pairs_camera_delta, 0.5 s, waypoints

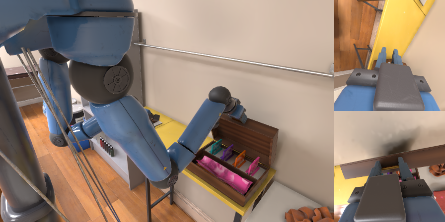R 311 27 840, 56 34 75, 68 33 -66, 50. L -83 91 968, 31 53 79, 46 -81 37, 20. Base. Camera 693, 1 -90 -44

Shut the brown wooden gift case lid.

R: position x=-33 y=+35 z=-17 rotation rx=+4.2 ry=+3.0 rz=-4.6 grip=-5 | L: position x=+0 y=+0 z=+0 | base forward=+0 left=+0 turn_left=+0.0
